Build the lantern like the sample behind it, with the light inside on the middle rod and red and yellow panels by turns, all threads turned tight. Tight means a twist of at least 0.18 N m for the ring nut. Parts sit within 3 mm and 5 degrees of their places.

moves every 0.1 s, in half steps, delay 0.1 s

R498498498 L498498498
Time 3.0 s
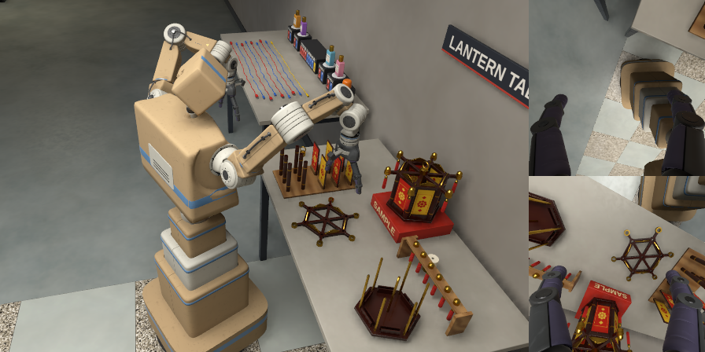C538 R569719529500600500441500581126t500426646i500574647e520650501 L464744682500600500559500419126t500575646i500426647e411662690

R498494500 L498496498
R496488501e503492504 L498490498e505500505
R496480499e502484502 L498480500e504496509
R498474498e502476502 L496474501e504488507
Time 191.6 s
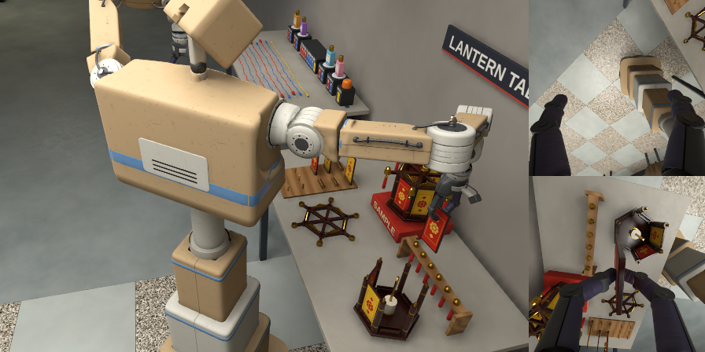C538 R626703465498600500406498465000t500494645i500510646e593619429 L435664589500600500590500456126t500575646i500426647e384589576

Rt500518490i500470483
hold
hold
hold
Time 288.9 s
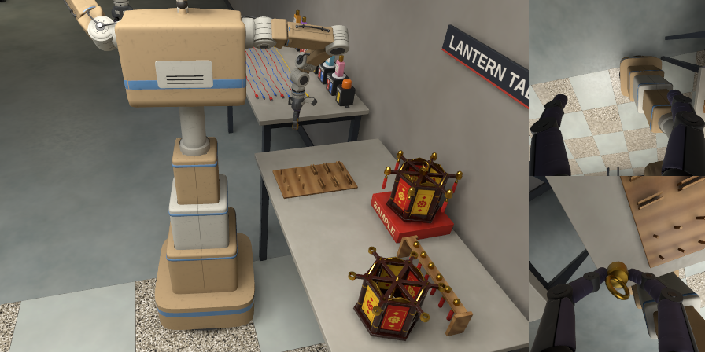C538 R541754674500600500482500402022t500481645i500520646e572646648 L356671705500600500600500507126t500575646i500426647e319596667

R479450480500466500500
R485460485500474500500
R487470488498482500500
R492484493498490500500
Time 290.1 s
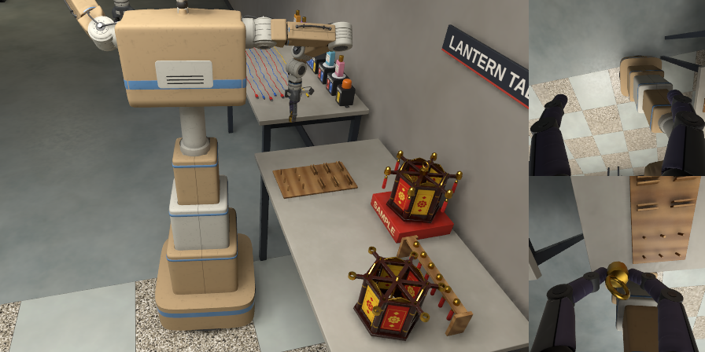C538 R537742668500600500509500400022t500481645i500520646e574641643 L357671704500600499600500506126t500575646i500426647e319596666

B478487488
B474484486
B469482484
B465479482
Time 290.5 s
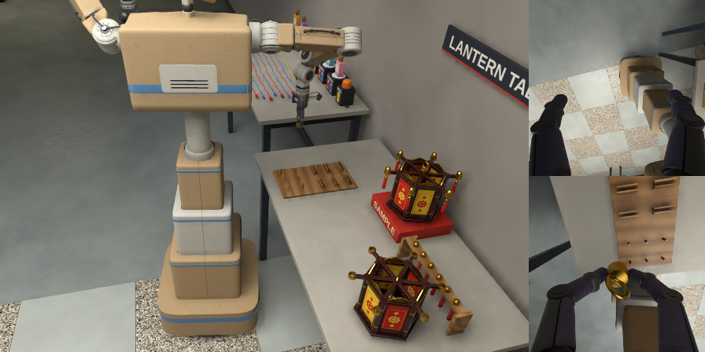C538 R545742655500600500506500400022t500481645i500520646e580641630 L366671697500600500600500503126t500575646i500426647e326596661

B461477479
B457475477
B454474476
B450471474
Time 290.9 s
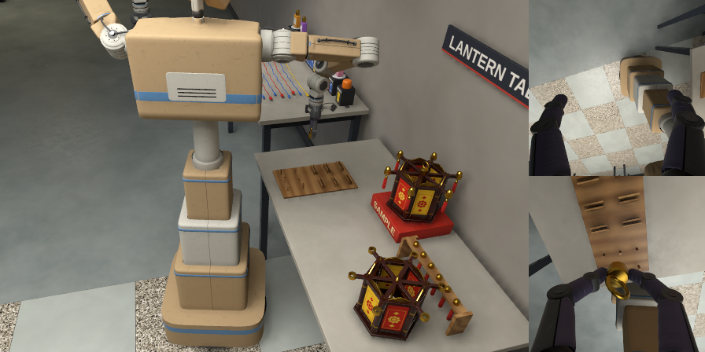C538 R558743632500600500500500400022t500481645i500520646e590641607 L382671685500600500600500497126t500575646i500426647e339596652

B448470473
B446469472
B444467470
B442466469
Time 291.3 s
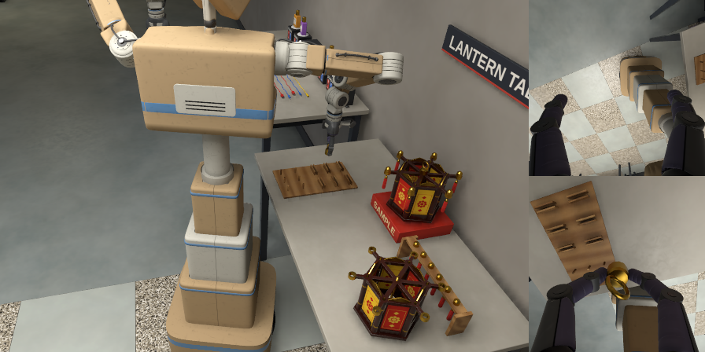C538 R572743601500600500492500400022t500481645i500520646e602641574 L401671668500600499599500489126t500575646i500426647e355596639

B441467469
B439466468
B440465468
B442466470
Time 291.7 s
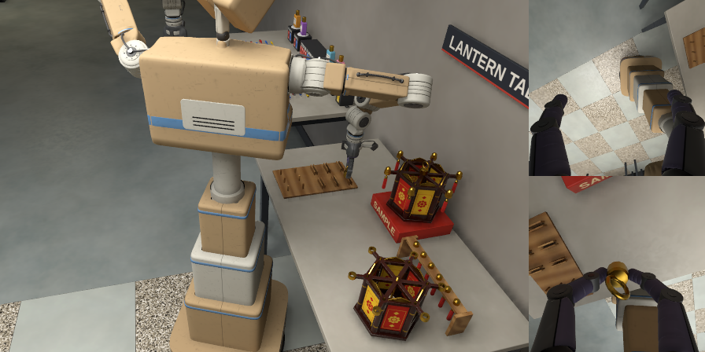C538 R585743564500600500483500402022t500481645i500520646e612641534 L421671646500600500598500480126t500575646i500426647e372596622

B442467470
B442467470
B445468471
B447469472
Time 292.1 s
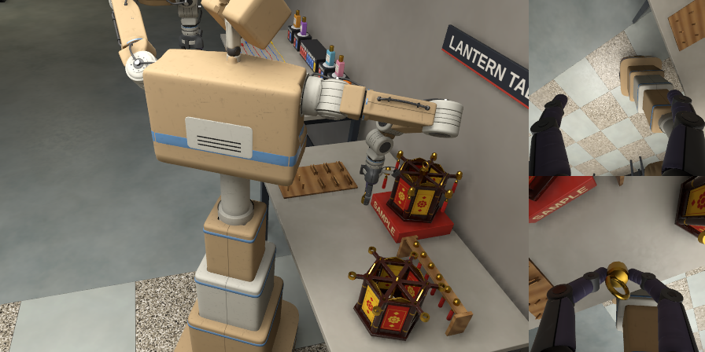C538 R595743527500600500474500403022t500481645i500520646e619641495 L438671623500600500596500471126t500575646i500426647e388596603

B448470472
B450471474
B453473475
B457475477
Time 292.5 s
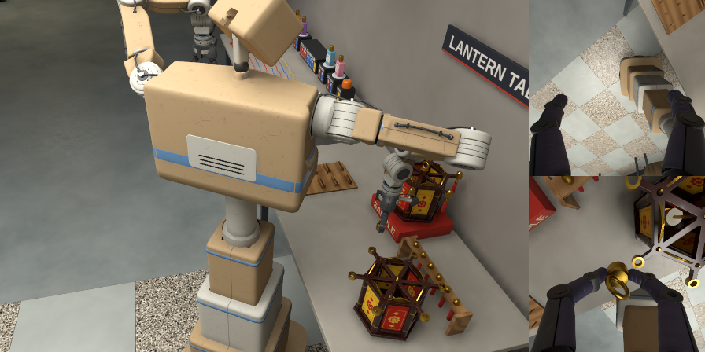C538 R600743494500600500467500406022t500481645i500520646e622641460 L452671602500600500593500464126t500575646i500426647e400596586

B461477479
B464479482
B469482484
B474485486
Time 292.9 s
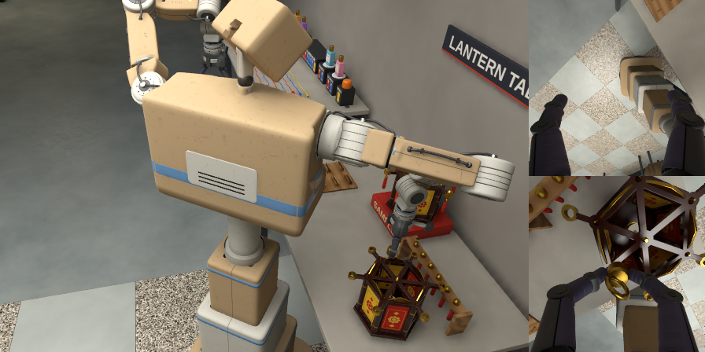C538 R603743469500600500461500408022t500481645i500520646e623641433 L461671586500600500591500458126t500575646i500426647e409596572

B479487489
B483490491
B488493494
B494496496
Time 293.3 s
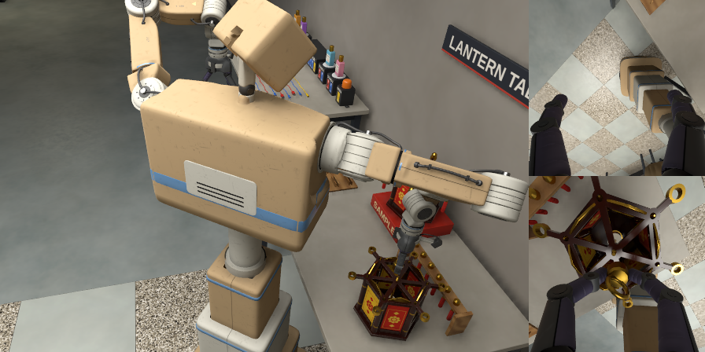C538 R603743456500600500458500409022t500481645i500520646e622641417 L465671577500600500590500456126t500575646i500426647e414596564

hold
Ri500468484
hold
hold
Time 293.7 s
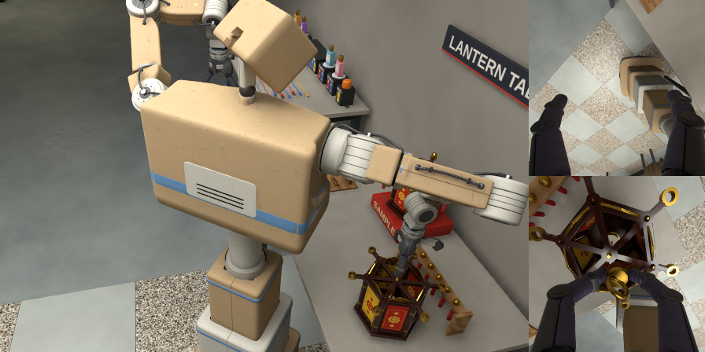C538 R603743454500600500458500409022t500481645i500520646e622641414 L466671576500600500589500455126t500575646i500426647e415596562

hold
hold
hold
hold
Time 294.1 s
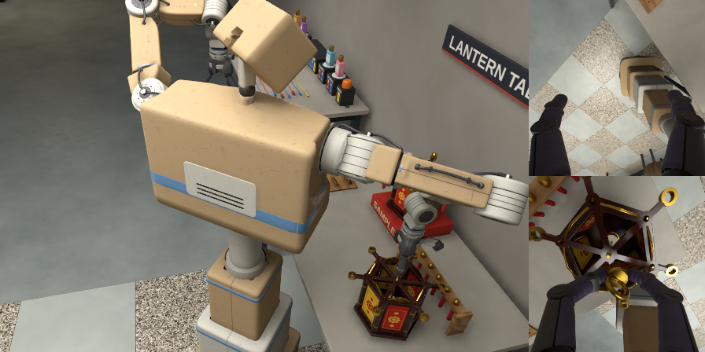C538 R603743454500600500458500409022t500481645i500520646e622641414 L466671576500600500589500455126t500575646i500426647e414596562

R507500513
R515502521500498500500
R512500518
hold
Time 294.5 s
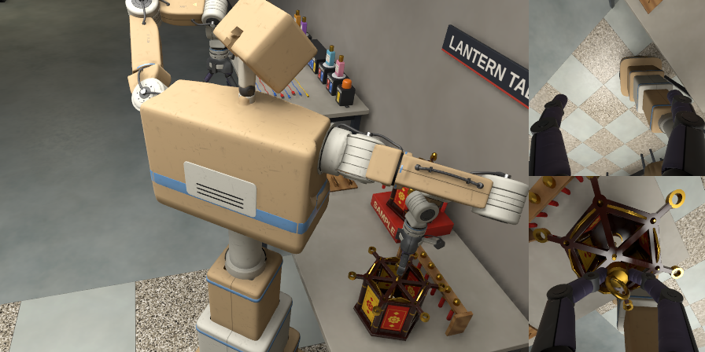C538 R606743457500600500459500409022t500481645i500520646e623642415 L466671576500600500589500455126t500575646i500426647e414596562

hold
hold
R497514496
R498530498
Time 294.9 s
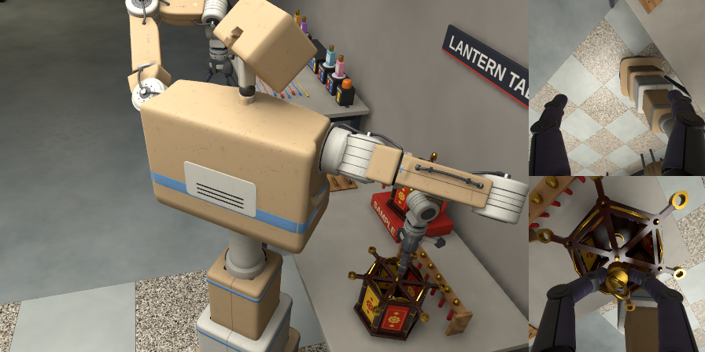C538 R606743457500600500459500409022t500481645i500520646e623642416 L466671576500600500589500455126t500575646i500426647e414596562

R498534498
R498528498
R498516498
hold
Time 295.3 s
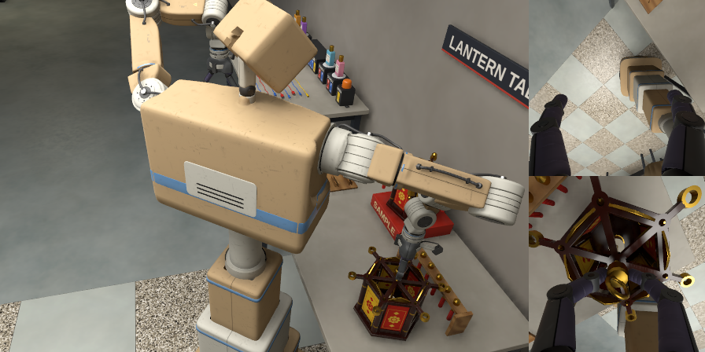C538 R606751457500600500459500409022t500481645i500520646e623646418 L466671576500600500589500455126t500575646i500426647e414596562

R496498499
hold
hold
R498502498
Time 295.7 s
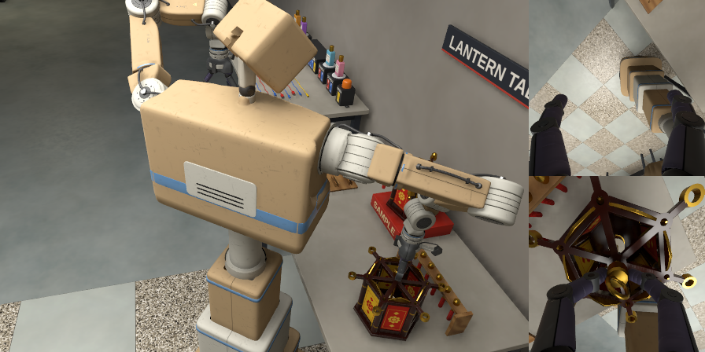C538 R606751457500600500459500409022t500481645i500520646e623646418 L466671576500600500589500455126t500575646i500426647e414596562

R498506498500500498500
R498508498
R498508498
R498508498
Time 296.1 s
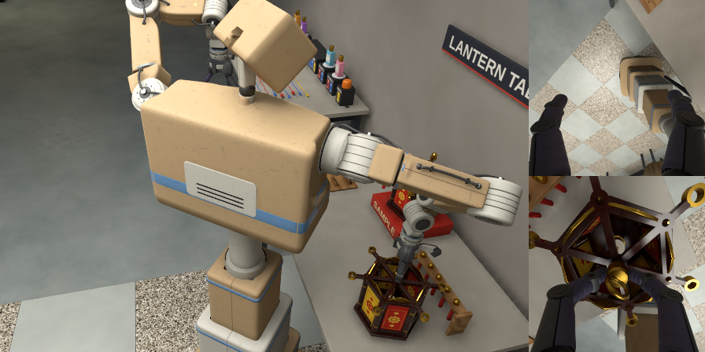C538 R606753457500600500459500409022t500481645i500520646e623647419 L466671576500600500589500455126t500575646i500426647e414596562

R498496498
hold
hold
hold
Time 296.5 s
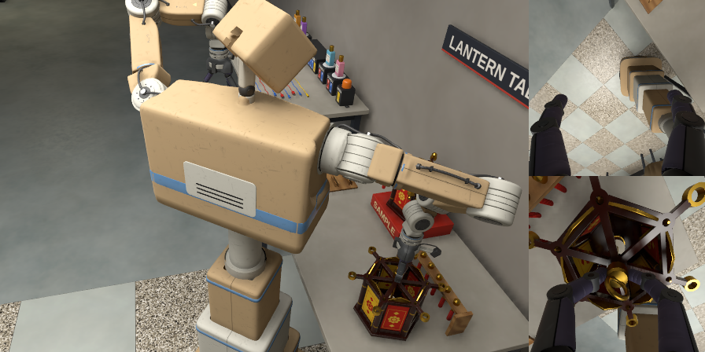C538 R606753457501600500459500409022t500481645i500520646e623647419 L466671576500600500589500455126t500575646i500426647e414596562

hold
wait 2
R498500498
hold
R498502498
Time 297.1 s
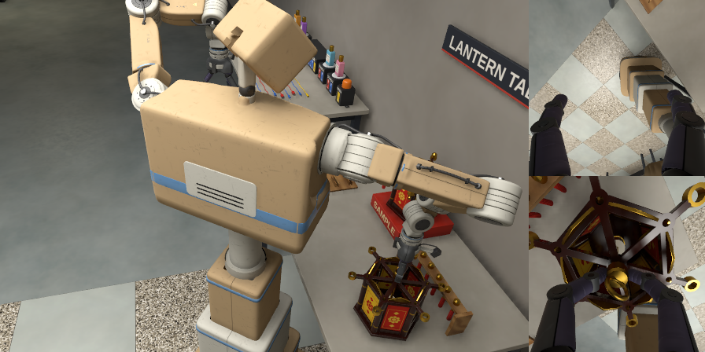C538 R606753457500600500459500409022t500481645i500520646e623647419 L466671576500600500589500455126t500575646i500426647e414596562

hold
hold
hold
hold
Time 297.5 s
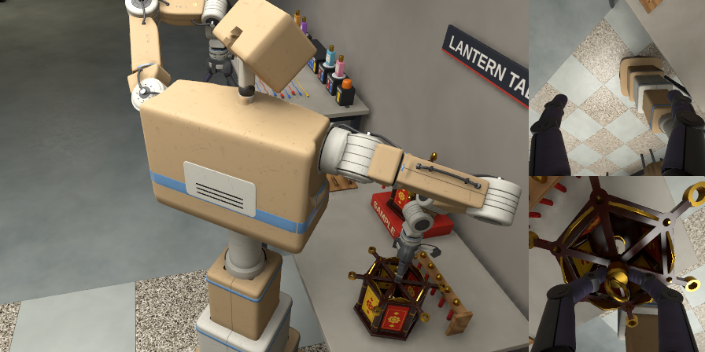C538 R606753457501600500459500409022t500481645i500520646e623647419 L465671576500600500589500455126t500575646i500426647e414596562

R498498498
R497498496
R498498498
R496496501t500518493i500472487
R496498501t500519492i500470486
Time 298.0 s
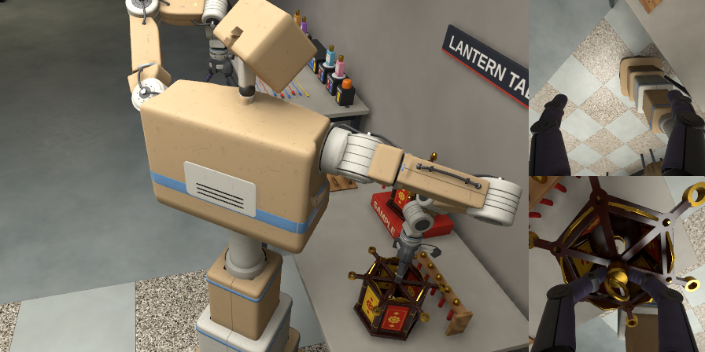C538 R606753457501600500459500409022t500481645i500520646e623647419 L466671576500600500589500455126t500575646i500426647e414596562

R496500499i500471486
R498502498t500517493i500473488
Rt500519492i500471486
Rt500521491i500469485
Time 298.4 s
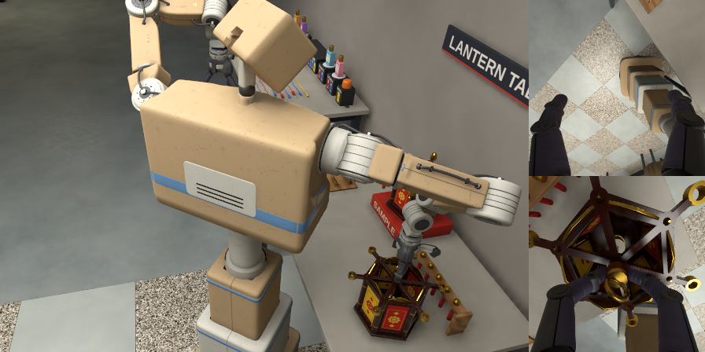C538 R606753457501600500459500409022t500481646i500520646e623647419 L466671576500600500589500455126t500575646i500426647e414596562

R500500498
R502498498
R502498500
R502498498
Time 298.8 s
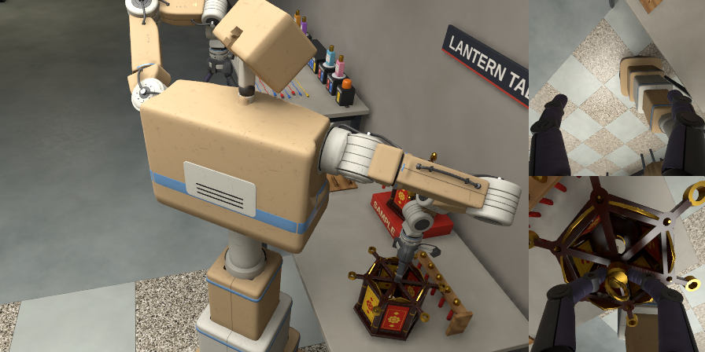C538 R606753457500600500459500409022t500481646i500520646e623647419 L466671576500600500589500455126t500575646i500426647e414596562

R501496496
hold
R498498498
R496502499t500517494i500474489
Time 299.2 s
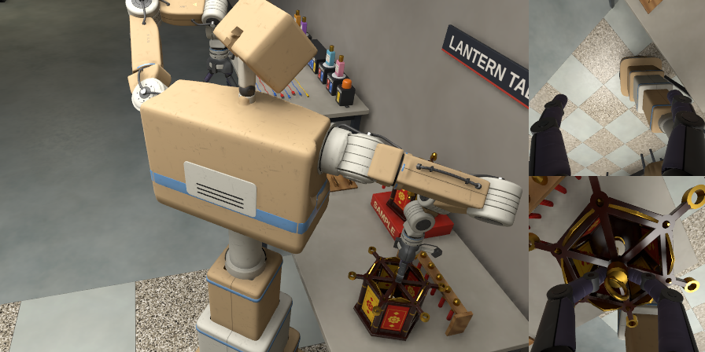C538 R606753457500600500459500409022t500481646i500520646e623647419 L466671576500600500589500455126t500575646i500426647e414596562

R496502499t500511497i500483494
R498502498t500509497i500485495
R498502498
R498502498t500511496
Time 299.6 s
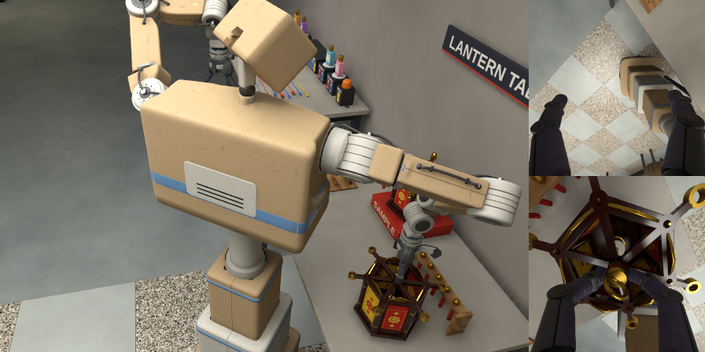C538 R606754457500600500459500409023t500480646i500520646e623648419 L466671576500600500589500455126t500575646i500426647e414596562

R498502498
R498502498
R498502498
R496502499
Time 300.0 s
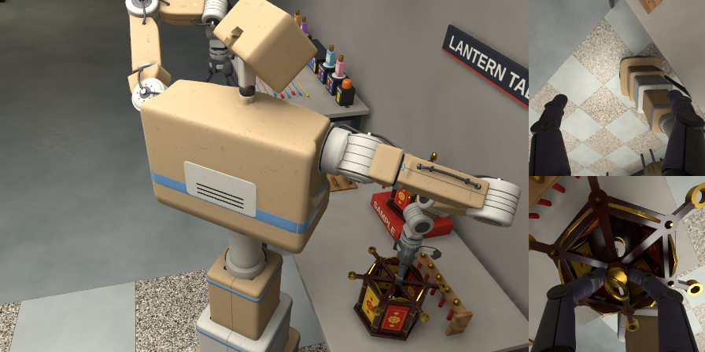C538 R606755457500600500459500409023t500480646i500520646e623648420 L466671576500600500589500455126t500575646i500426647e414596562

R496502501
R496502499t500512496i500483494
R498504498t500514495i500479492
R498504498t500516494i500476490
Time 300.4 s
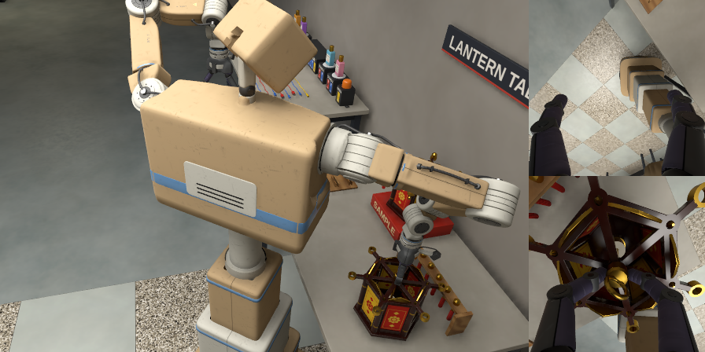C538 R606756457501600500459500409023t500480646i500520646e623649420 L466671576500600500589500455126t500575646i500426647e414596562

Rt500519492i500473488
Rt500521491i500471486
Rt500522491i500469486
Rt500521491
hold
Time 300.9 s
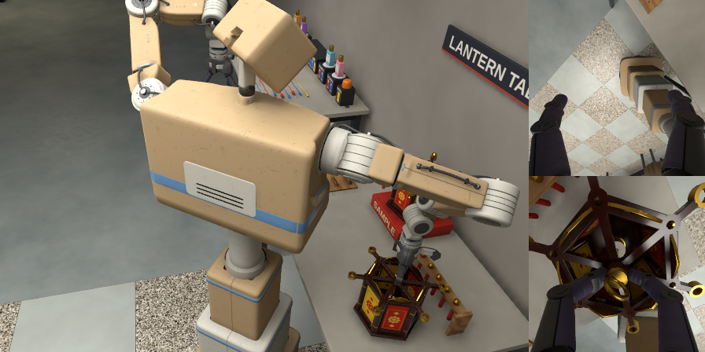C538 R606756457501600500459500409022t500481646i500519646e623649420 L466671576500600500589500455126t500575646i500426647e414596562

R498498498
hold
R498498498
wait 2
R498496498500514500500t500519492i500473488
R498496498500532500500t500518493i500474489
R498496498500550500500
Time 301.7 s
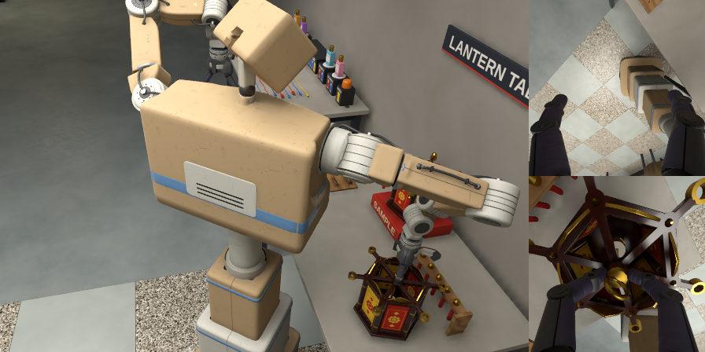C538 R606756457500600500453500412022t500481646i500520646e623649420 L466671576500600500589500455126t500575646i500426647e414596562

R498496498500568500500t500517493i500475489
R498496500502588498500i500476490
R498496500502602498500
R498496500500610500500t500516494i500477491
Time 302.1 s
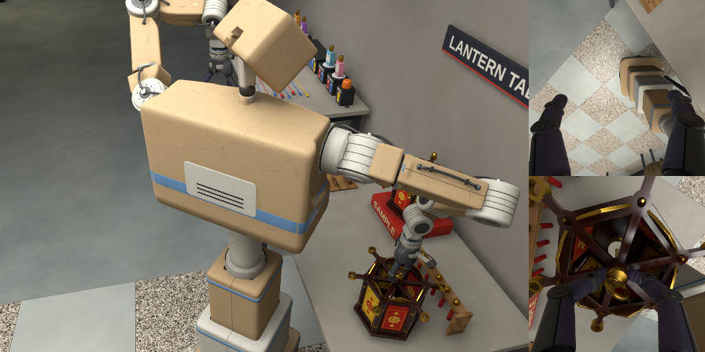C538 R606756457501600500414501448022t500481646i500520646e623649420 L466671576500600500589500455126t500575646i500426647e414596562

R498496502500612500500
R498496502500612500500
R498496502502610500500t500515494
R498496502502614500500
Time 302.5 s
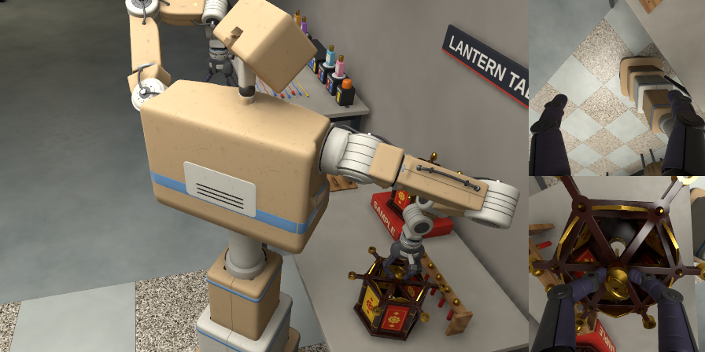C538 R606756457500600499403500524022t500481646i500520646e623649420 L466671576500600500589500455126t500575646i500426647e414596562

R498496502502614498500
R500496502500612498500
R500496502502610500500
R500496502502612500500
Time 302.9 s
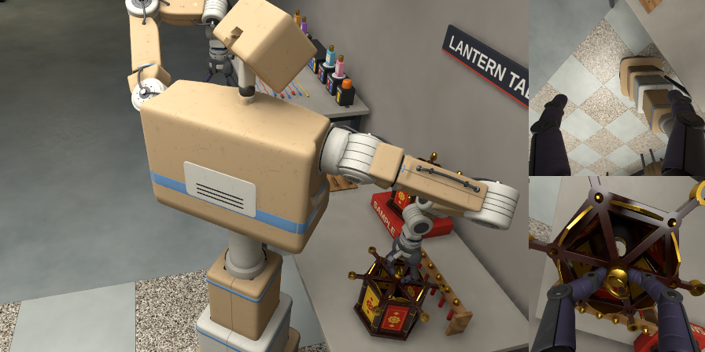C538 R606756457500600499451501587022t500481646i500520646e623650419 L466671576500600500589500455126t500575646i500426647e414596562

R500496502502612500500
R502496502500612500500e503496505
R502496502500610498500
R502496502500612498500
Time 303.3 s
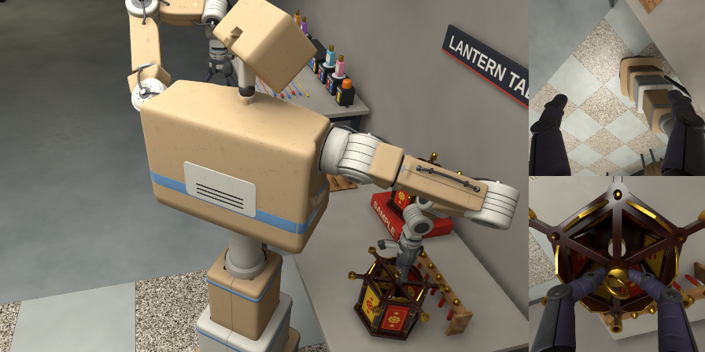C538 R606756457500600500527500596022t500481646i500519646e623650419 L466671576500600500589500455126t500575646i500426647e414596562

R500496500502612500500i500479491
R502496500502610500500
R502496498502606498500
R502496498500568498500
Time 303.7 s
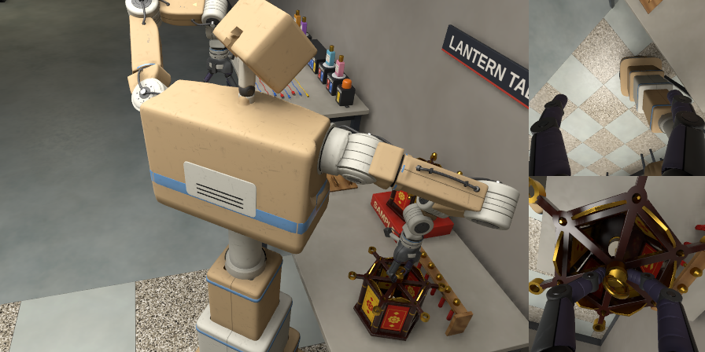C538 R606756457500600500588500547022t500480646i500519646e623650419 L466671576500600500589500455126t500575646i500426647e414596562

hold
hold
R502496498
R498498498500500500500
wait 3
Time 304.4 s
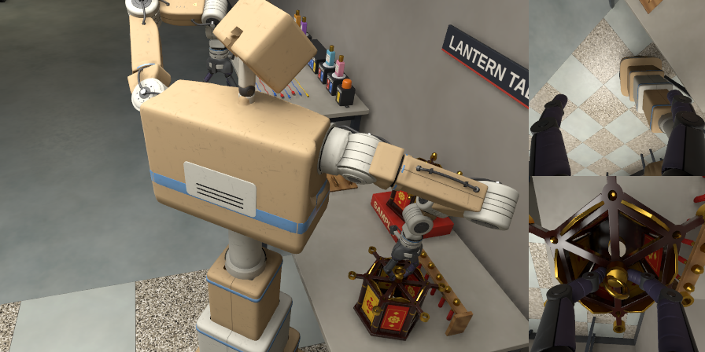C538 R606756457500600499596500528022t500480646i500519646e623650419 L466671576500600500589500455126t500575646i500426647e414596562

Rt500514495i500482493
Rt500506498i500492498
Rt500499500i500501500
Rt500497500i500503500
Rt500496500i500504500
Rt500494500i500506500
hold
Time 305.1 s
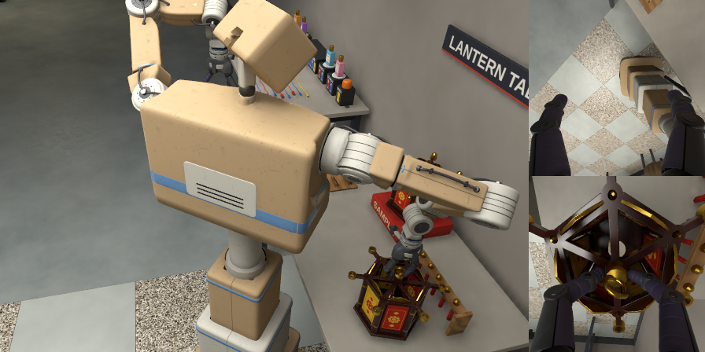C538 R606756457500600499596500529030t500476646i500522646e623650419 L466671576500600500589500455126t500575646i500426647e414596562

hold
R498496498
R498496498500488500500
R500496498502472500500
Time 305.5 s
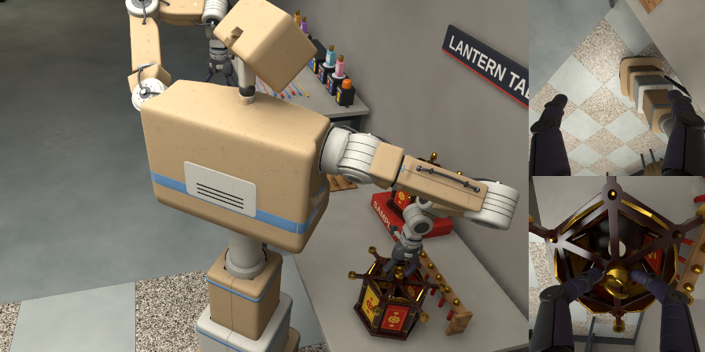C538 R606756457500600499596500529038t500472646i500527646e623650419 L466671576500600500589500455126t500575646i500426647e414596562

R500496498502452500500
R497496496500434500500
R496498499500414500500
R496498501500396500500
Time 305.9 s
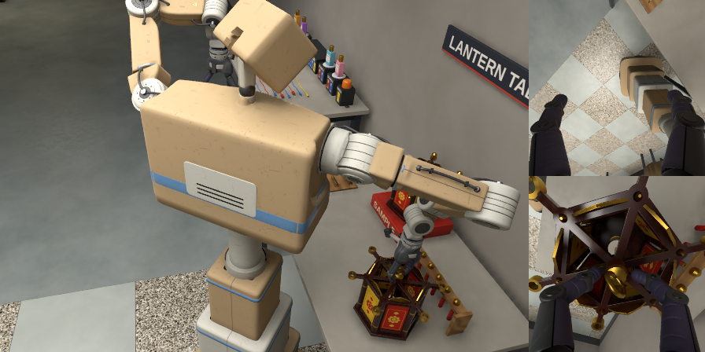C538 R606756457500600500577500564038t500472646i500527646e622649419 L466671576500600500589500455126t500575646i500426647e414596562

R498498498500388500500
R498496498500384500500
R498496498500384500500
R498496498500386500500
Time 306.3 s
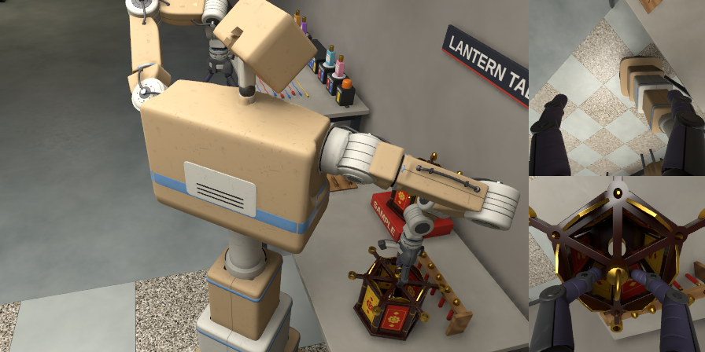C538 R606756457500600500509500600038t500472646i500527646e622649419 L466671576500600500589500455126t500575646i500426647e414596562

R498498498500384500500
R498498498500386500500
R498498500500386500500
R498496500502386500500
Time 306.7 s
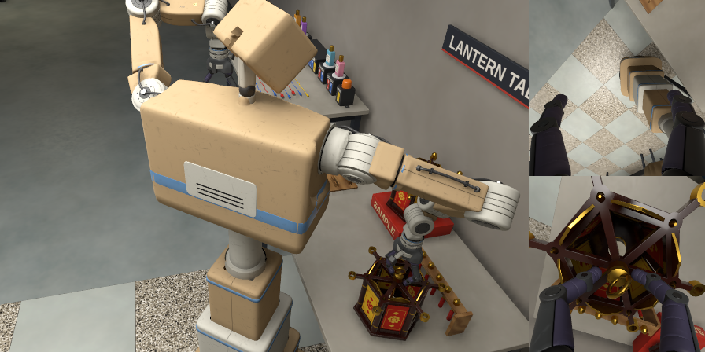C538 R606756457500600500434500575038t500472646i500527646e622649419 L466671576500600500589500455126t500575646i500426647e414596562

R498496498502384500500
R498498498500384498500
R498498498500384498500
R498498500500386500500e504496509
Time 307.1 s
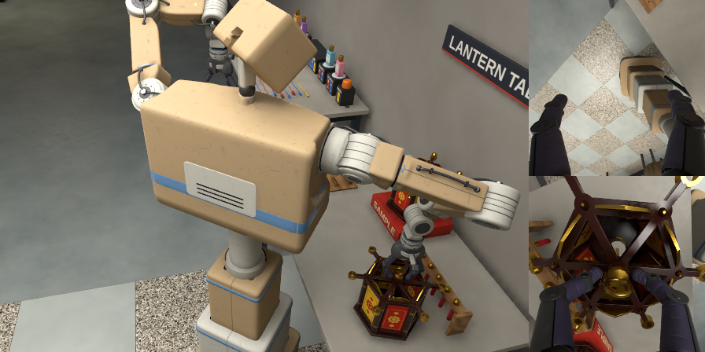C538 R606756457500600500400500501038t500472646i500527646e622649419 L466671576500600500589500455126t500575646i500426647e414596562

R498496498500386500500
R498496498502386500500
R497498496500386500500
R498498498500386498500
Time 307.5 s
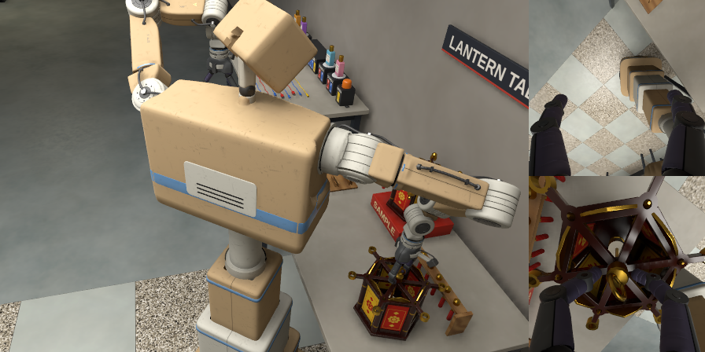C538 R606756457500600500431500428038t500472646i500527646e623649419 L466671576500600500589500455126t500575646i500426647e414596562

R498496500500384498500
R498496498500386500500
R496496499500386500500
R498498498500386500500
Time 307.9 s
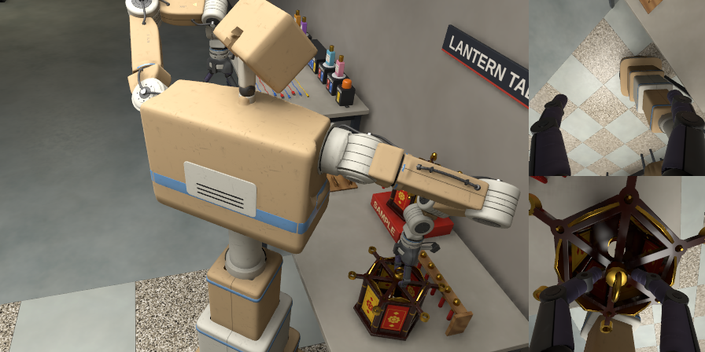C538 R606756457500600500506500400038t500472646i500527646e623649420 L466671576500600500589500455126t500575646i500426647e414596562

R498498498500384500500
R498498498500384500500
R498496498502388500500
R498496498500388500500
